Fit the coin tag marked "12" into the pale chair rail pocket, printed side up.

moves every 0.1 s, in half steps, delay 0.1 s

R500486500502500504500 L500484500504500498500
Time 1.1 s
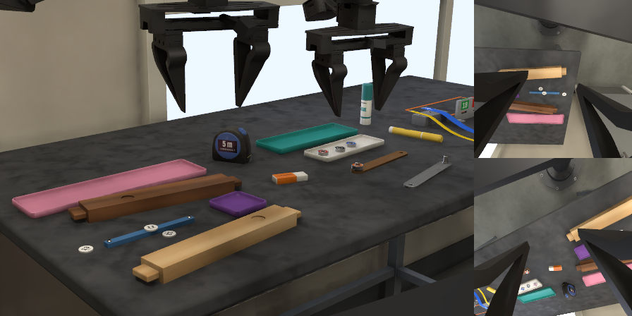C517 R541552476501600500413501450066 L490542436499600499413499451066

L494492513504496498500
L488504535507492498500
L475524564510484501500
L463544588511478502463
L457560601511474502500
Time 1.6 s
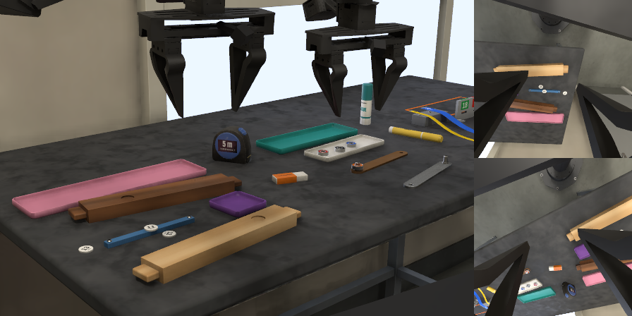C517 R541552476501600500413501450066 L489545441498600500415499447051

L457570607511474502500
L462574608511474502500
L463574609513476504500
L463576607513476504500
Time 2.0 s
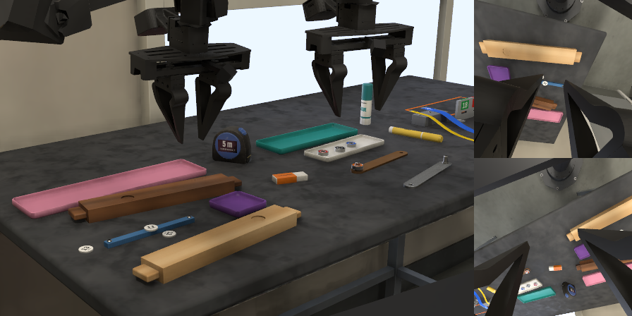C517 R541552476501600500413501450066 L482559457496600503424499435029

L459580605513476504500
L460588598511474502500
L463594588511476502500
L472590567510480501500
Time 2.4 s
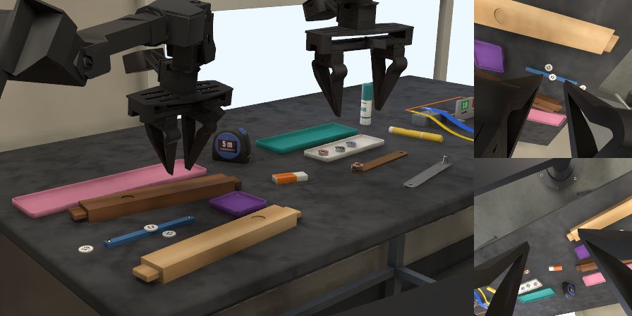C517 R541552476501600500413501450066 L477575473493600506433500425029

L481578545507490501500
L491556527
L495536514501498501500
L497518506
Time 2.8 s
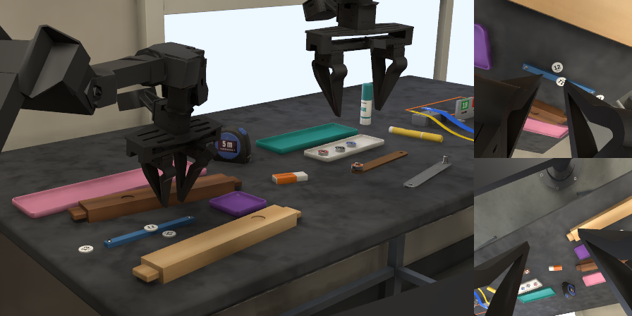C517 R541552476501600500413501450066 L474589479491599508438501422029

L497504503
hold
hold
L493508502
L487522502503502500500
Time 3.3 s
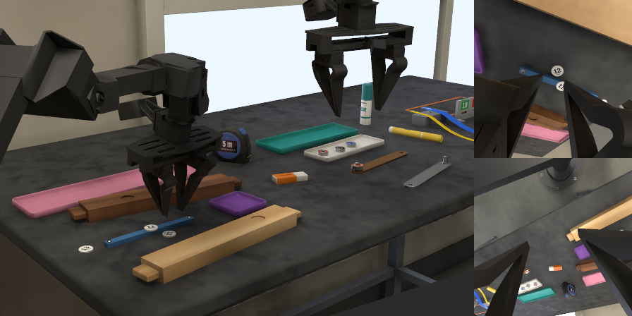C517 R541552476501600500413501450066 L474591479491599507439500421029

L489530503
L489528506506500500500
L493520507
L497512506
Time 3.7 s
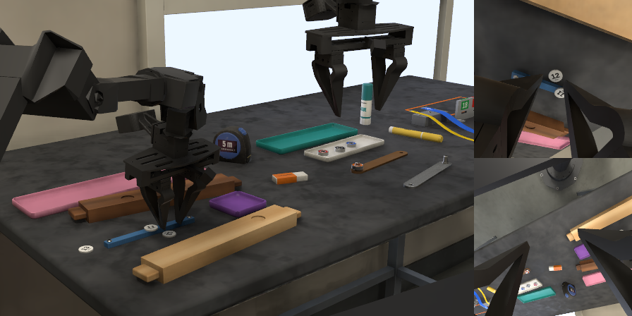C517 R541552476501600500413501450066 L473597479491599507438500422029

L499502504
hold
hold
L497486506503500500497
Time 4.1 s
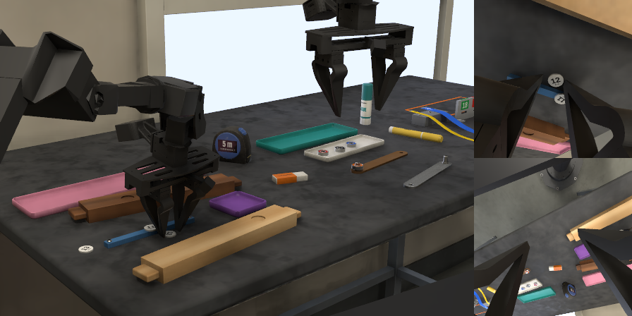C517 R541552476501600500413501450066 L472599479491599508438500421029

L499480507506500500500
L499478507506500500497
hold
L499478507504500498497
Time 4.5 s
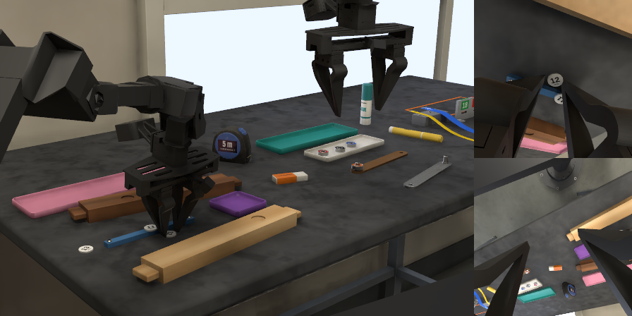C517 R541552476501600500413501450066 L472599479491599508438500421023

hold
L499478507504500498497
hold
hold
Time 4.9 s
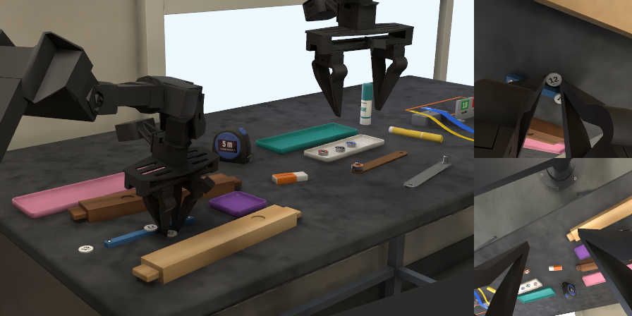C517 R541552476501600500413501450066 L472599479491599507438500422019

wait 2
L501456511510500498500
L502438513513502498500
L505426512517510499500
L508416510521522500500
L515410508527534503500
L522406506531542504500
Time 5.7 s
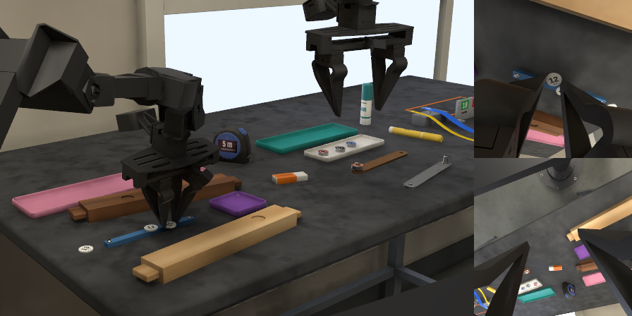C517 R541552476501600500413501450066 L472595480491599512433503426019

L532404507533546505500
L537406507536548505500
L544414508536548505500
L549420509536548505500
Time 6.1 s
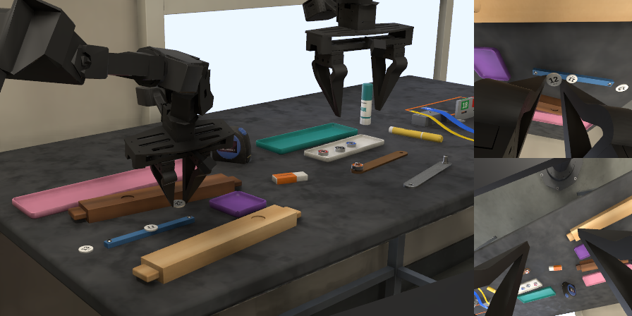C517 R541552476501600500413501450066 L476587480492596527416508446019

L554424509533548505500
L558426507533548505500
L561432507534548504500
L561438507534548504500
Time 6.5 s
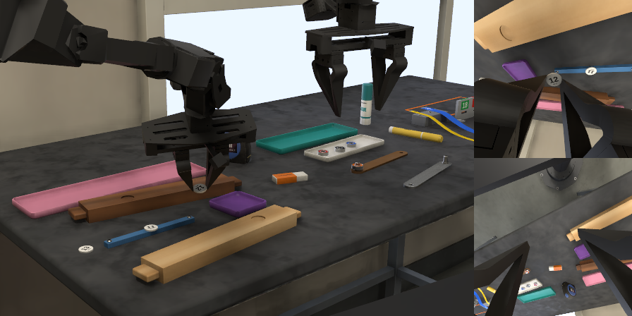C517 R541552476501600500413501450066 L484582480498591542404510473019

L563442508534548504500
L564444510534548504500
L567448509534548504500
L567458507534546504500
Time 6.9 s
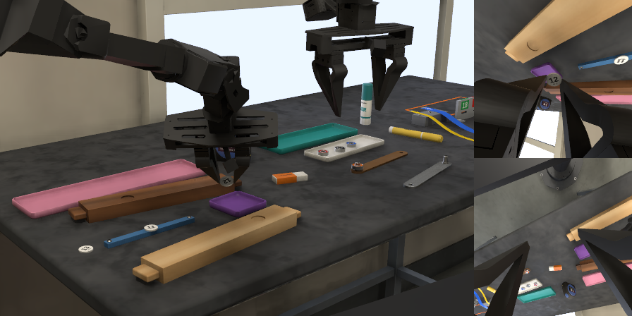C517 R541552476501600500413501450066 L494580481508584553400508501019

L564484504530542503500
L555508504523534502500
L540516504516522501500
L524522503
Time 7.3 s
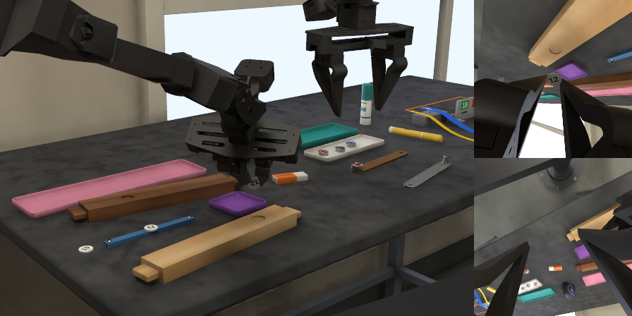C517 R541552476501600500413501450066 L503581482519577561403504525019

L513522501503504500500
L509514502
hold
hold
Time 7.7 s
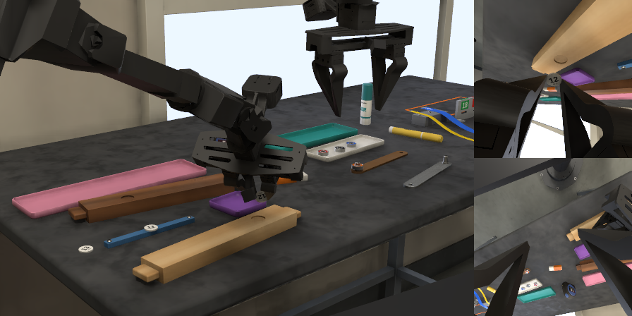C517 R541552476501600500413501450066 L505586482520577561404503527019

hold
hold
L501508511501500496497
L497522519500500494500
L493528520
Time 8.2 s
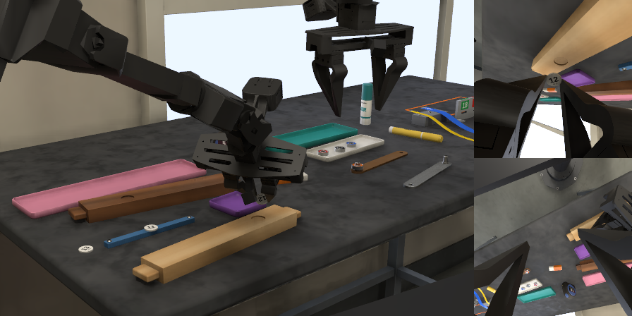C517 R541552476501600500413501450066 L505587482520577561404503527019

L493514520
L497500516505498494500
L502492510
L506486505
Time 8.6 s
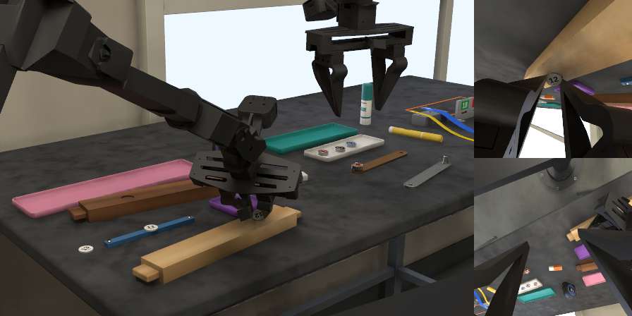C517 R541552476501600500413501450066 L504593483521578560404505527019

L504486501501498499500
L504486498499498501500
L503486497494498503500
L504484501488500505500
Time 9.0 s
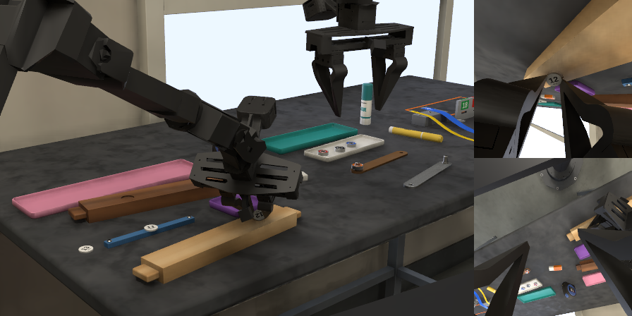C517 R541552476501600500413501450066 L504594483521578560404506526019

L502486504480502504500
L503486506482504502500
hold
hold
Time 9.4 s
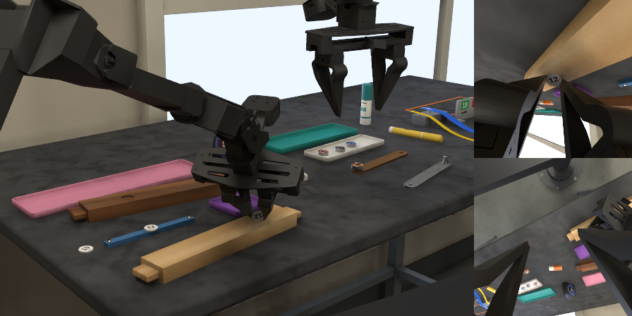C517 R541552476501600500413501450066 L504594483518584552404505527019

hold
L499486507501498499507
hold
hold
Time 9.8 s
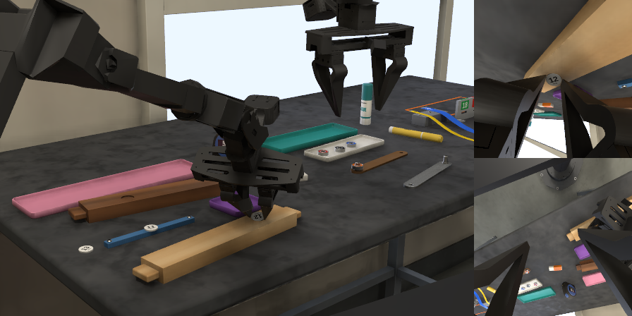C517 R541552476501600500413501450066 L504594483519585549404505527026

hold
L500486508504500498500
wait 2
L505460510506500497500
L506434511510500495513
L503406508
L499378504510502495526
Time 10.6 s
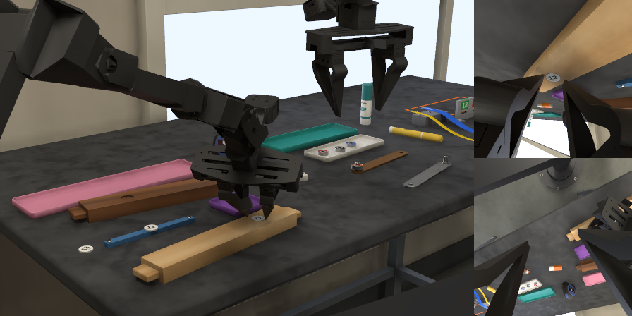C517 R541552476501600500413501450066 L504593482518586549404505526038

L492350490
L486340477510500495500
L480348466
L478370459
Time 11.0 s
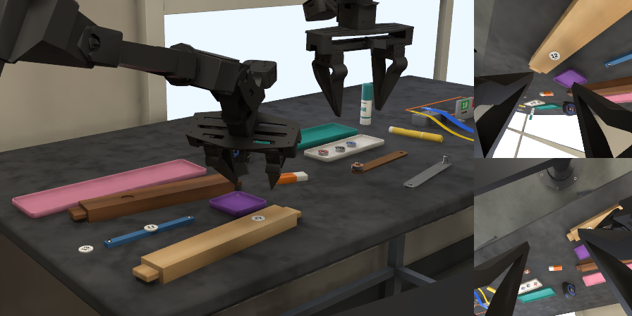C517 R541552476501600500413501450066 L503578480519585549404505527052

L484406467506500497500
hold
hold
L498460496
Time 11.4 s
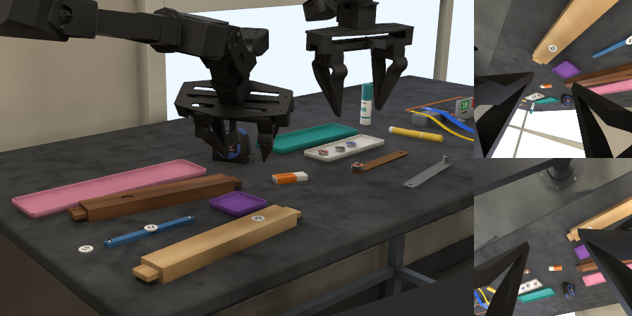C517 R541552476501600500413501450066 L500569475518585549404505527052

hold
hold
hold
hold
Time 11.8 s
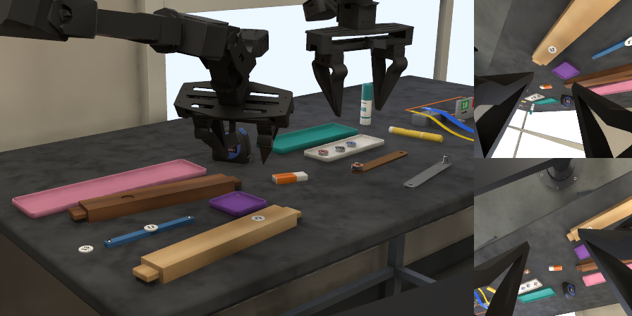C517 R541552476501600500413501450066 L500570475518585549404505527052

hold
hold
hold
hold
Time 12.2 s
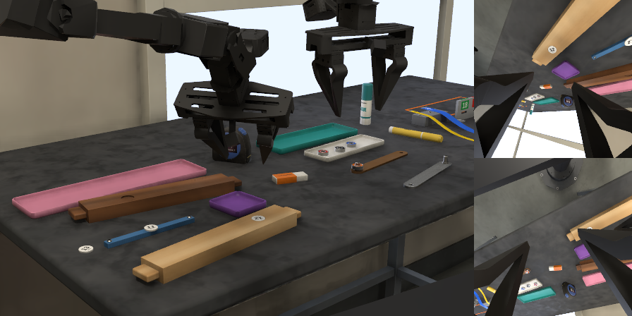C517 R541552476501600500413501450066 L500569475518585549404505527052

hold
hold
hold
hold
hold
hold
hold
hold
hold
hold
hold
hold
hold
hold
hold
hold
hold
hold
hold
hold
hold
hold
hold
hold
hold
hold
hold
hold
hold
hold
hold
hold
hold
hold
hold
hold
hold
hold
hold
hold
hold
hold
hold
hold
hold
hold
hold
hold
hold
hold
hold
hold
hold
hold
hold
hold
hold
hold
hold
hold
hold
hold
hold
hold
hold
hold
R497486500
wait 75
done
